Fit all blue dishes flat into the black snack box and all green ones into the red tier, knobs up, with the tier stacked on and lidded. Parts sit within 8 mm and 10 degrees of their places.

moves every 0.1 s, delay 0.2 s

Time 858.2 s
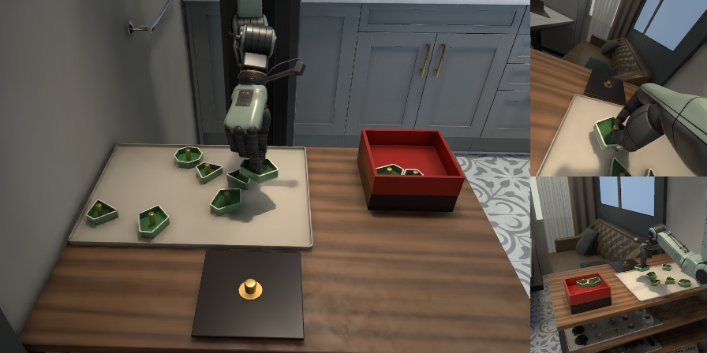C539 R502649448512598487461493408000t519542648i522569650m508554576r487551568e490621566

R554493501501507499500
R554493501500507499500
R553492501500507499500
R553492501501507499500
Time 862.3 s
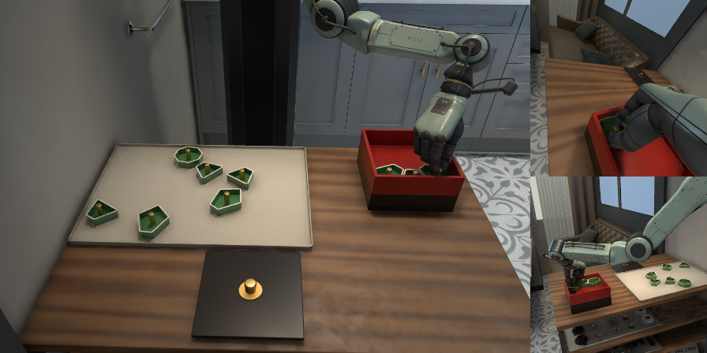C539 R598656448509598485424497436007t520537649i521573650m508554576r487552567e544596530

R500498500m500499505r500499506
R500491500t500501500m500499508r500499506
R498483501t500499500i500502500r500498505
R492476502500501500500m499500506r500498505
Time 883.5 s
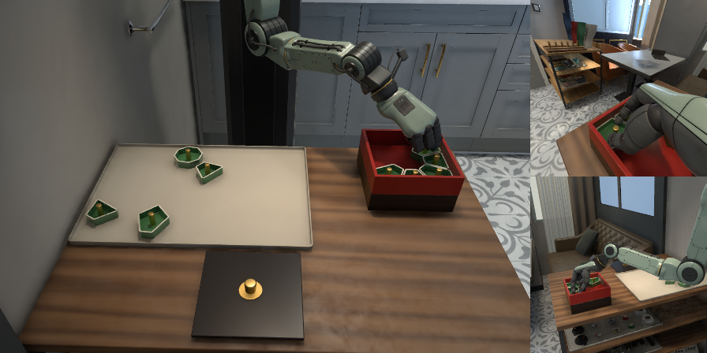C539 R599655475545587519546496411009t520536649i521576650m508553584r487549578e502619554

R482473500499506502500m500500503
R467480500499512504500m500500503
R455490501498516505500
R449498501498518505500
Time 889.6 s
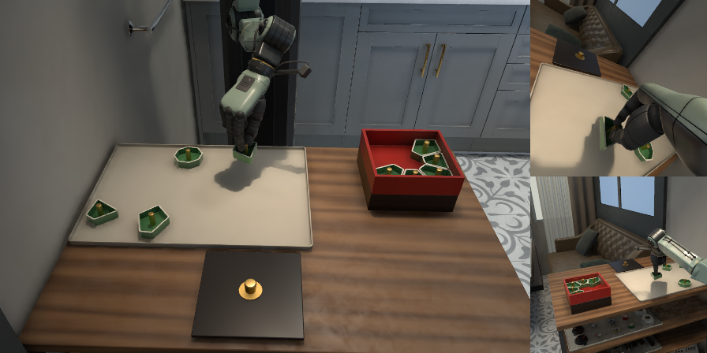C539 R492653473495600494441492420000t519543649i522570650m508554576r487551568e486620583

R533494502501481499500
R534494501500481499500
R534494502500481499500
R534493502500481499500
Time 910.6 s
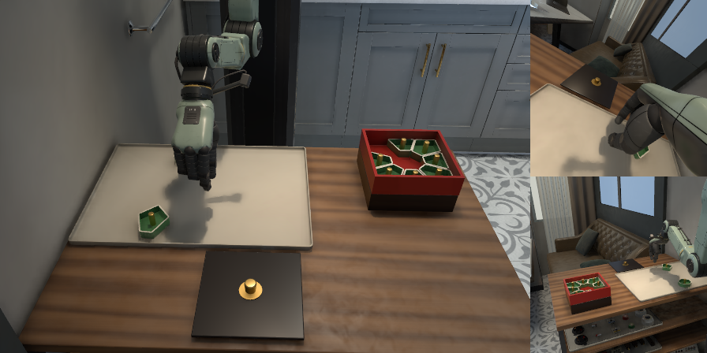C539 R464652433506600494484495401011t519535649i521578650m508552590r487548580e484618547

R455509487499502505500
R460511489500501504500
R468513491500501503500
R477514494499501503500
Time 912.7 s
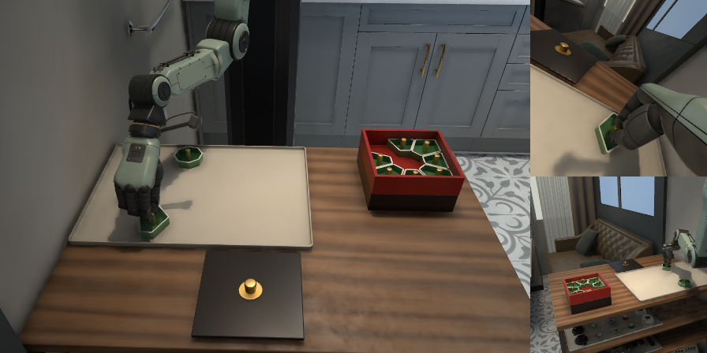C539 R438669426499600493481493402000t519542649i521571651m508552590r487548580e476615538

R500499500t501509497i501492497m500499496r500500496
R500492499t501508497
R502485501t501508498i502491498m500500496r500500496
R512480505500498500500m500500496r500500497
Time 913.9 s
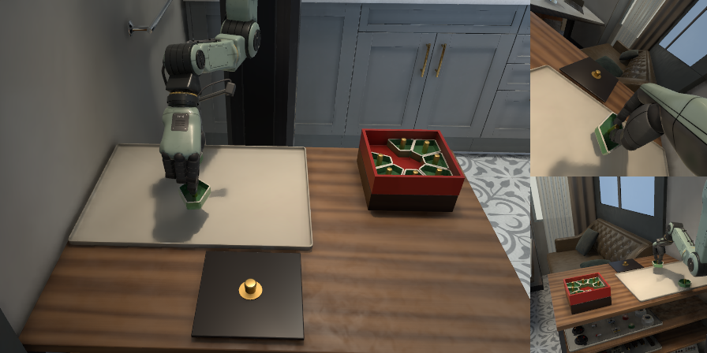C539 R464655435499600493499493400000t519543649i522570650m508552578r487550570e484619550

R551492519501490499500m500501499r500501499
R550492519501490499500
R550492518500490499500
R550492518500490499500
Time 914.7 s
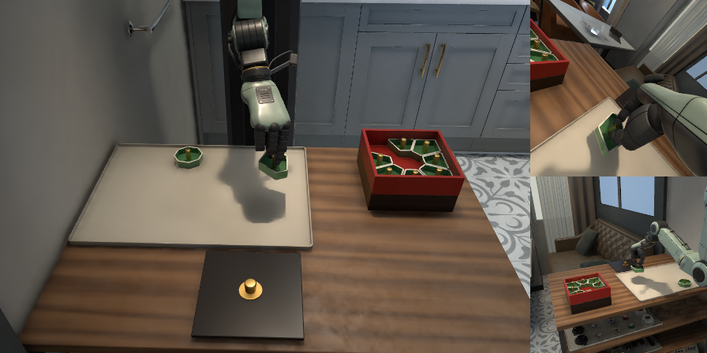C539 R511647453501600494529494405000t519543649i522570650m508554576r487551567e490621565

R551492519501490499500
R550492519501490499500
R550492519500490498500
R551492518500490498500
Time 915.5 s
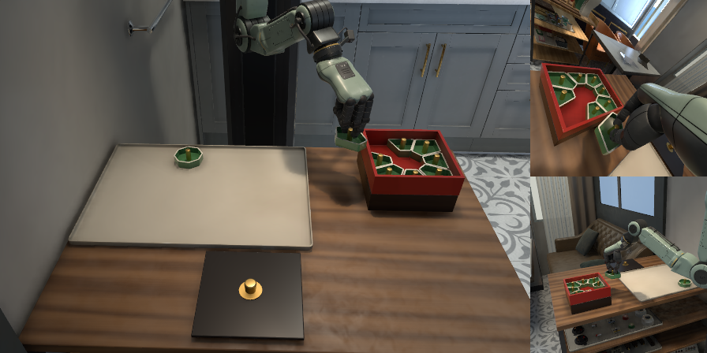C539 R555640469503600495556494417000t519543649i522570650m508554576r487551567e494621562

R530502511501494499500
R520504508501496499500
R511505504500498499500
R505504502500499499500
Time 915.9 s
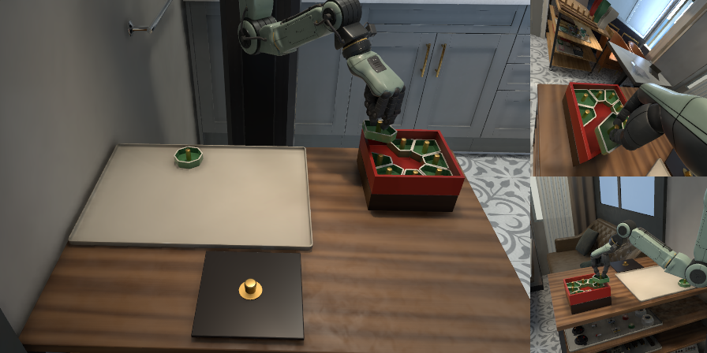C539 R570641475504600495564494423000t520543649i522570650m508554576r487551567e497620559

hold
hold
hold
R499501499499502500500
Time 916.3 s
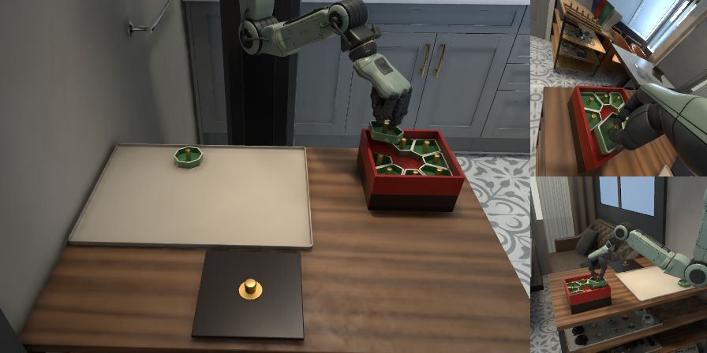C539 R572642476504600495565494424000t520543649i522570650m508554576r487551567e497620560

R499503499499503501500
R499507500
R500511501500501500500
R499513502
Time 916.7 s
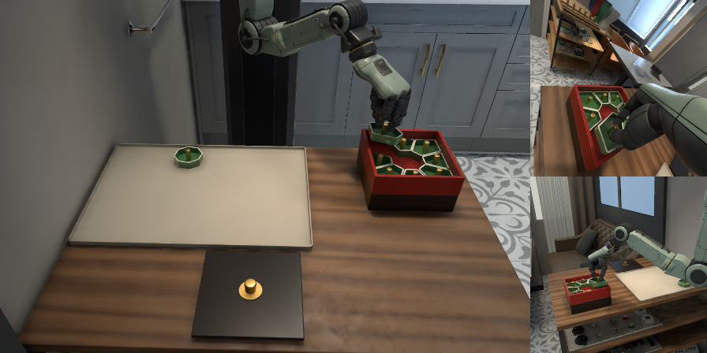C539 R572644475503600495563494423000t520543649i522570650m508554576r487551567e497620561

R497513503
R498513502
R499512501
R500510500
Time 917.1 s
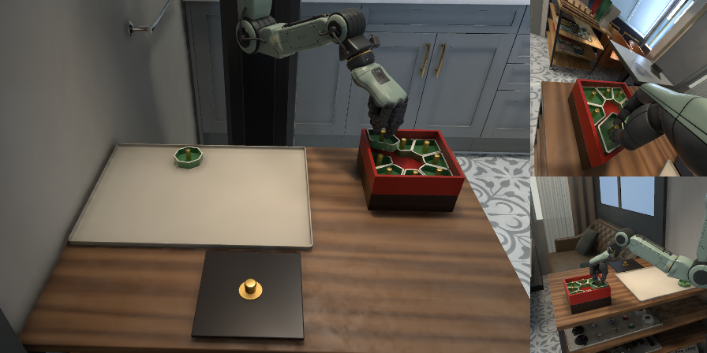C539 R571650476504600495563494422000t520543649i522570650m508554576r487551567e495621563

R500509500
R500508500
R499507500t501507498i500494498
R499505500t500502500i500498500
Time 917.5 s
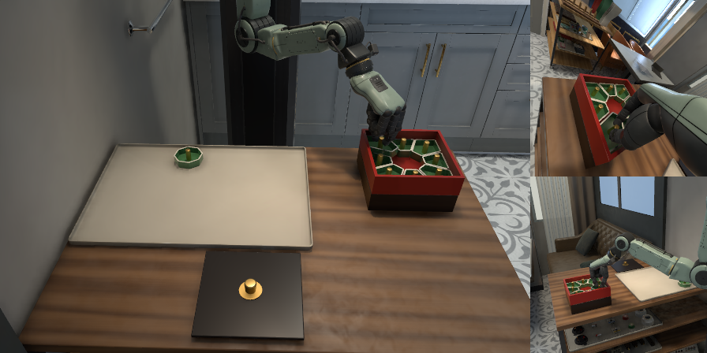C539 R571654476504600495563494422000t520543649i522570650m508554576r487551567e494621564

R500503500t500499500i500501500
hold
Rt500499500
Rt500499500i500501500
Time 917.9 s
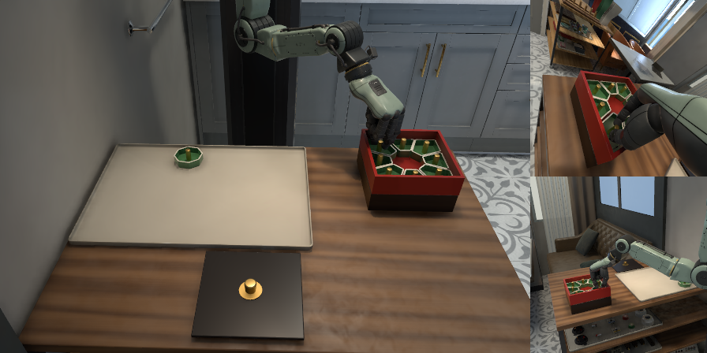C539 R571656476504600494563493422003t519541649i522572650m508554576r487551567e494621564

Rt500497500i500503500
Rt501496500i500504500
Rt500497500m500500502r500499503
R500499500i499501500m500497505r500499506
R500492500m500499508r500499506
R498484500t500499500i499501500m500500505r500499507
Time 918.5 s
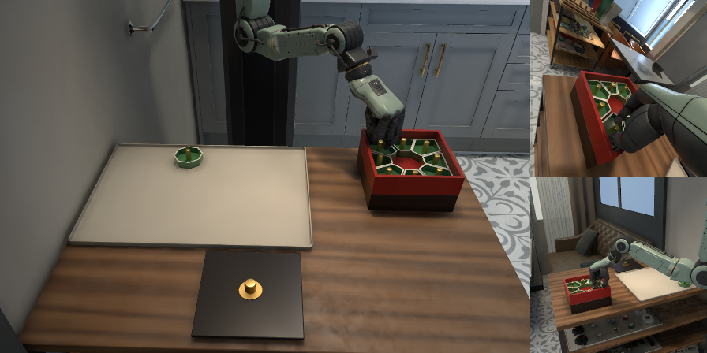C539 R571655476504600494563493422008t520537649i522575650m508553578r487550570e494621564

R493476499t500498500i500502500m500500503r500499506
R484474496i500502500m500500503r500499505
R468481493500501500500
R454491491m500500503
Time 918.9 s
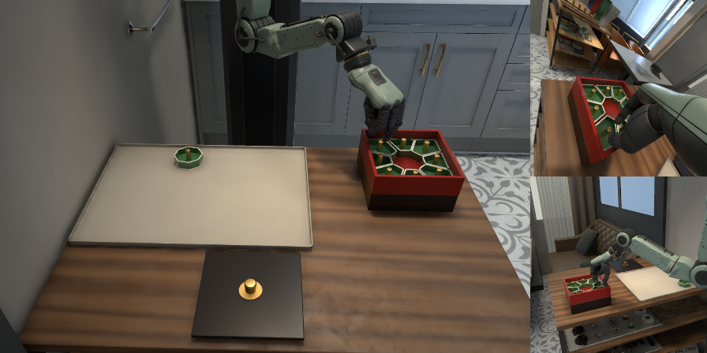C539 R568646475504600494563493422009t520536649i521577650m508552584r487549578e494621563

R448499492501501500500m500500503
R448503493
R448505494500502501500m499501503
R448506496
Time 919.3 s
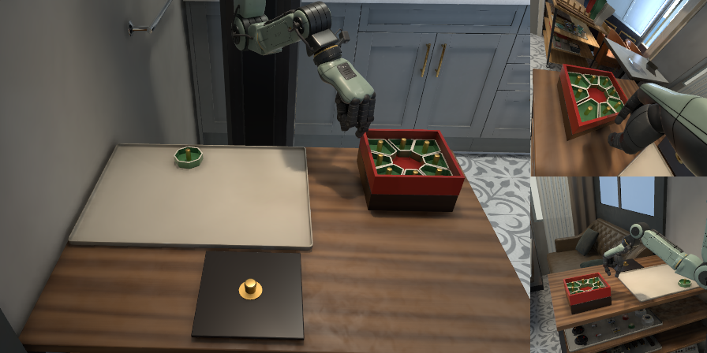C539 R546644472505600495562493422010t520535649i521578650m508552588r487549579e490621569

R447506498500502501500
R447507500
R448506501500501501500
R448506503500501501500
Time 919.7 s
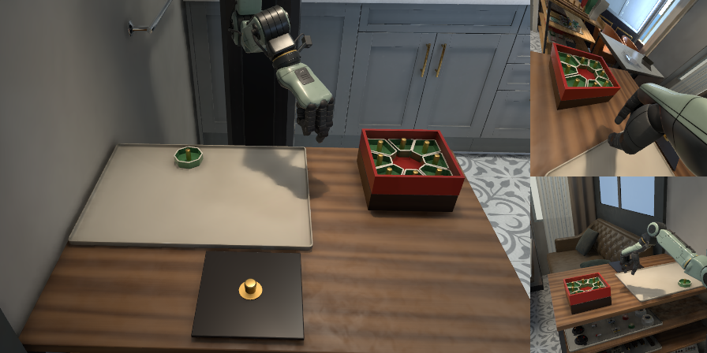C539 R523647471505600494560493420010t520535649i521578650m508553590r487549579e489621576

R447506505501502501500
R447506506
R448506507
R448506509500501501500
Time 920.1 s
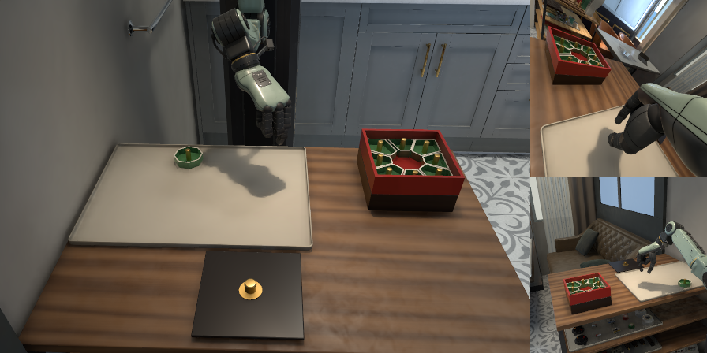C539 R500649473505600494558493419010t520535649i521578650m508553590r487549579e492621578

R448506511501502501500
R449506512
R449507512501501501500
R450508513
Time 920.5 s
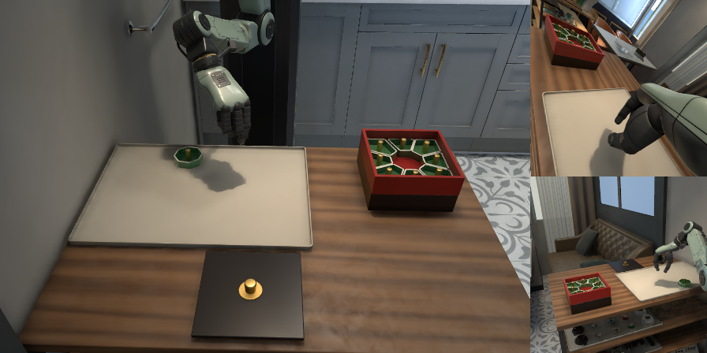C539 R477651478505600494557492418010t520535649i521578650m508553590r487549579e493621575

R453510514501501501500
R458512513
R467514511501501501500
R476515508
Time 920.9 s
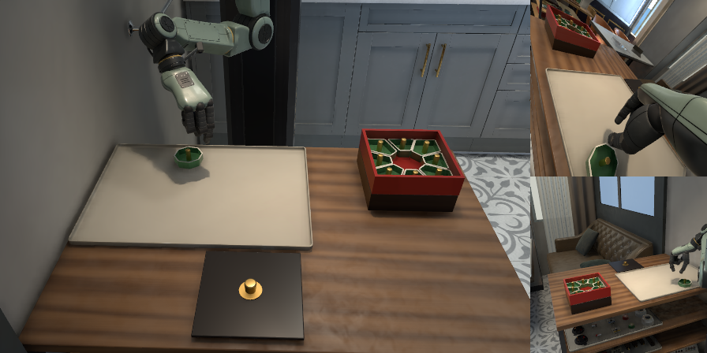C539 R458655483505600494556492417010t520535649i521578650m508553590r487549579e492621571

R487514504
R496511501
R499506500
R500502500
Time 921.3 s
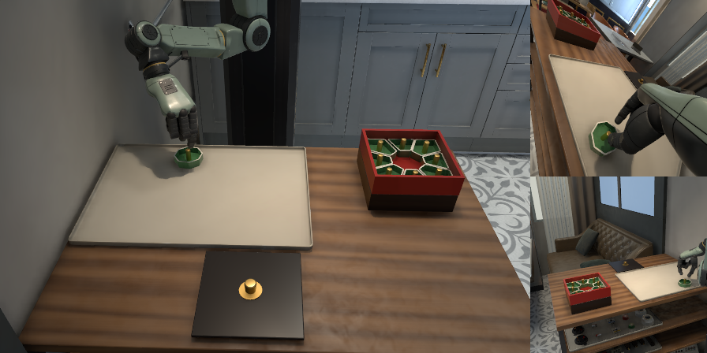C539 R450661486505600494555492417010t520535649i521578650m508553590r487549579e489621568

hold
hold
R500506500501501501500
R501513500
R501514501
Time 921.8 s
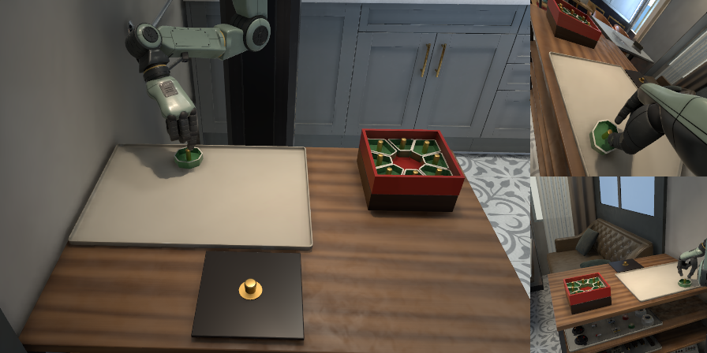C539 R450662486504600494555493417010t520535649i521578650m508553590r487549579e490621568

R500512500t500503500i500497500
R500509500t500506500i500494500
R500504500i500494500
R500501500t500506500i501494500
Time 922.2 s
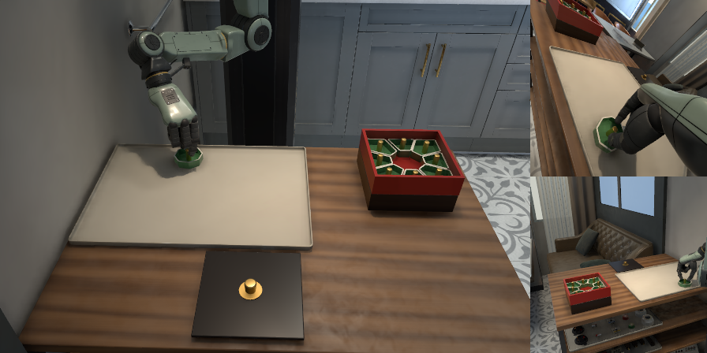C539 R450668486504600495555494416008t520537649i521576650m508553590r487549579e490621569

Rt500505500i501494500
Rt500501500
Rt500504498i500495498m500500499
R500501500t501508497i501492497m501499496r500500496
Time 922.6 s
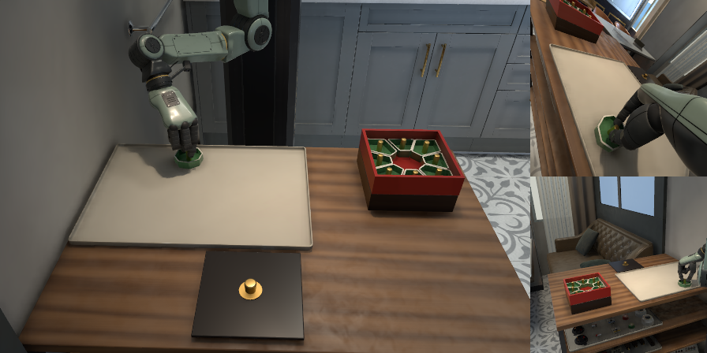C539 R450669486503600495555494416001t520542650i522570651m507553590r487549579e490621569

R500500500t501509497
R500493500t501510498i501492498m500500496
R502485500m500500496r500500497
R511480496500501500500m500500496r500500497
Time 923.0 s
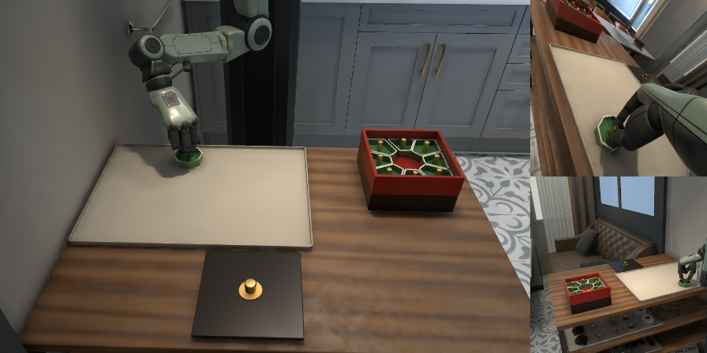C539 R450668486503600495555494416000t520542649i521569650m508552586r487549576e490621569

R522478491500502500500t501508497m500500496r500500497
R535481486500504500500m500500496r500501497
R544485483500505500500
R547488482499505499500m500500496r500501497
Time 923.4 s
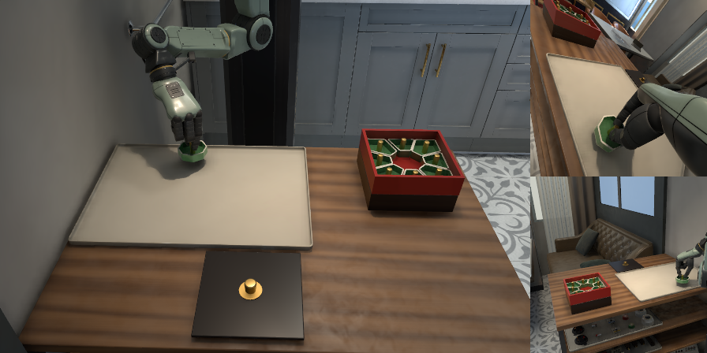C539 R456660483503600495553494415000t520542649i521570651m508552581r487549572e493621572

R547490483499505499500
R546492484499505499500m500501497r500501497
R546493485499505499500
R545493486499505499500
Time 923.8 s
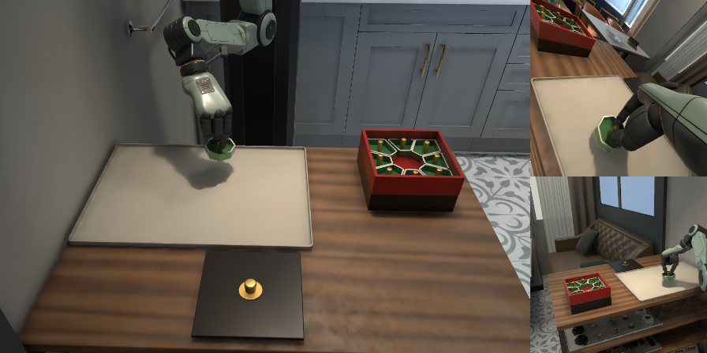C539 R477655476502600495546495411000t520542649i521569651m508553577r487550569e494621578

R544493487499505499500
R544493488499505499500
R544492488499505500500
R545492489499506500500
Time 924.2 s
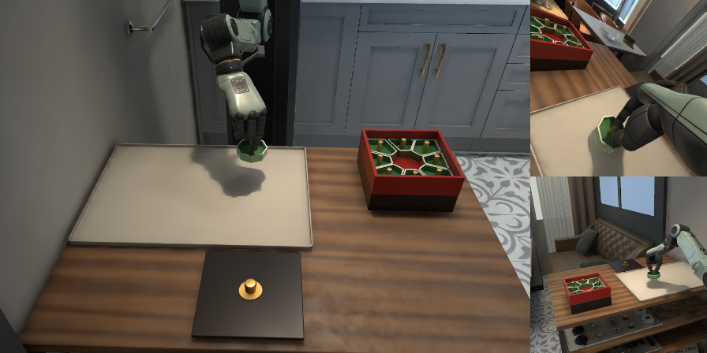C539 R495652470502600495539495408000t520542649i521569651m508554576r487551567e492620580

R546493490499506499500
R547493490499505499500
R549491491499505499500
R551491492499506499500
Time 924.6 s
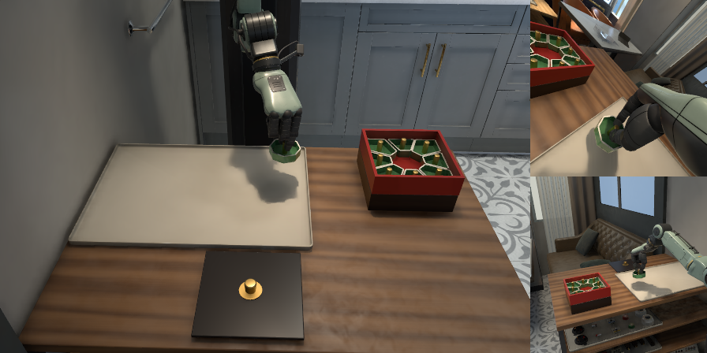C539 R517649465501600495530494405000t520542649i521569651m508554576r487551567e489621574

R552491493500506499500
R552491494500506499500
R552490496500506499500
R552490497500506499500
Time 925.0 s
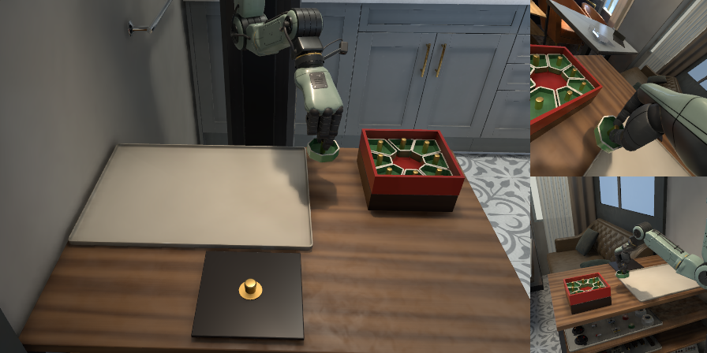C539 R537645462501600494522494403000t520542648i521569651m508554576r487551567e491621566

R552491498500506500500
R552491500500506500500
R550493501500506499500
R546495502500506499500
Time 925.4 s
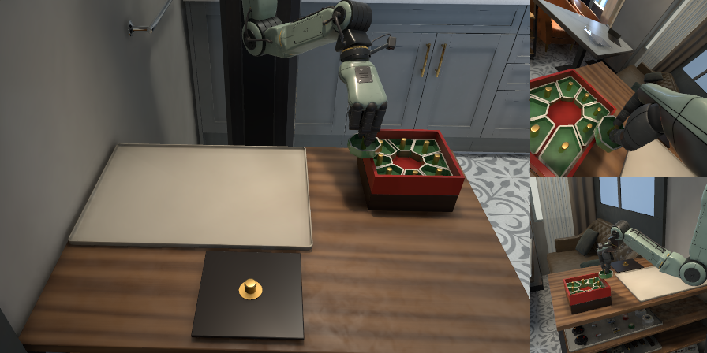C539 R563641460500600494511494401000t520542648i521569651m508554576r487551567e505619552

R538499503500504500500
R530503503500503500500
R518507502500502499500
R507509501500501499500
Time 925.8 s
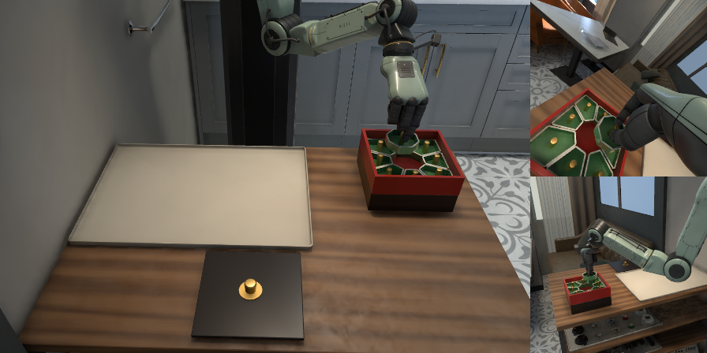C539 R582640461499600494503494400000t520542648i521569651m508554576r487551567e517615547

R501506500
hold
hold
R499502501497499499500
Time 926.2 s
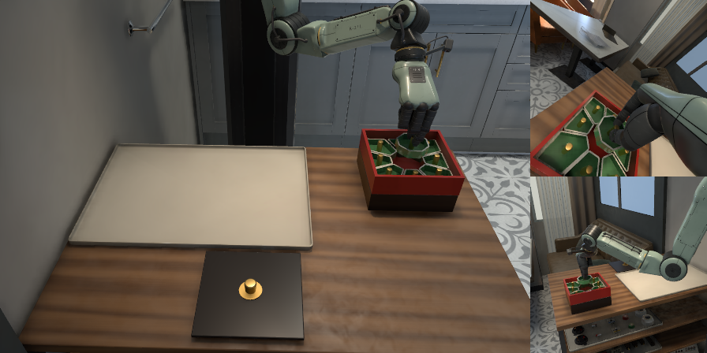C539 R586643462500600494501494400000t520542648i521569651m508554576r487551567e517615547

R498504502495499499500
R498507502
R500508500
R500511500
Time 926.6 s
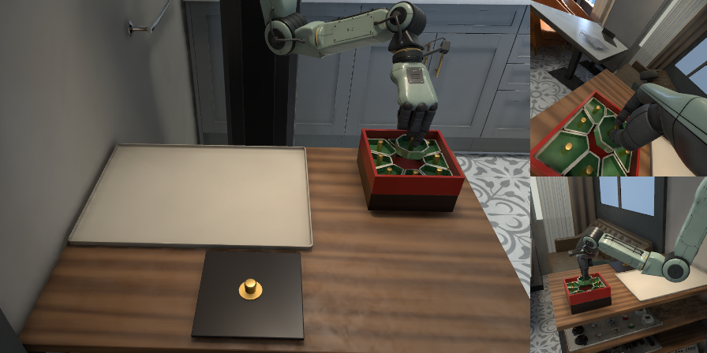C539 R585644462501599489502489401000t520542648i521569651m508554576r487551567e515616549

R500513500
R500513500
R500510501t501508498i502491497r499501500
R500506501
